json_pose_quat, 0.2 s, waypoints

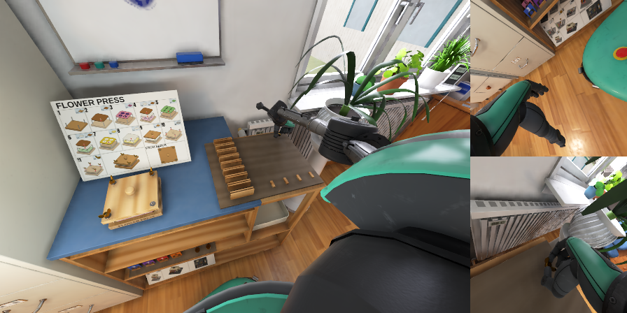R 540 -620 826, -1 -1 -100, 22 -98 0, 2, tips 17 34 106, 19 57 108, 7 43 67, -10 40 59, -21 40 54. L 50 374 457, -34 19 -92, -94 -2 34, 96, tips 15 12 123, 21 -106 124, 4 -106 125, -13 -107 122, -28 -104 102. Base. Head -33 43. Camera 97 -45 1368, 57 -40 -72, -54 -84 3
{"right": {"position": [0.540, -0.620, 0.826], "rotation": [0.002, 0.994, 0.109, -0.007], "gripper": 0.002, "thumb": [0.017, 0.034, 0.106], "index": [0.019, 0.057, 0.108], "middle": [0.007, 0.043, 0.067], "ring": [-0.010, 0.040, 0.059], "little": [-0.021, 0.040, 0.054]}, "left": {"position": [0.050, 0.374, 0.457], "rotation": [0.056, 0.687, -0.699, -0.191], "gripper": 0.096, "thumb": [0.015, 0.012, 0.123], "index": [0.021, -0.106, 0.124], "middle": [0.004, -0.106, 0.125], "ring": [-0.013, -0.107, 0.122], "little": [-0.028, -0.104, 0.102]}, "base": [0.000, 0.000, 0.000], "head": [-0.571, 0.746]}

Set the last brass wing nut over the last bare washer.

{"right": {"position": [0.534, -0.593, 0.856], "rotation": [0.004, 0.994, 0.113, -0.005], "gripper": 0.000, "thumb": [0.019, 0.042, 0.102], "index": [0.020, 0.048, 0.103], "middle": [0.007, 0.043, 0.065], "ring": [-0.010, 0.042, 0.057], "little": [-0.021, 0.040, 0.053]}, "left": {"rotation": [0.055, 0.687, -0.699, -0.189]}, "head": [-0.568, 0.744]}
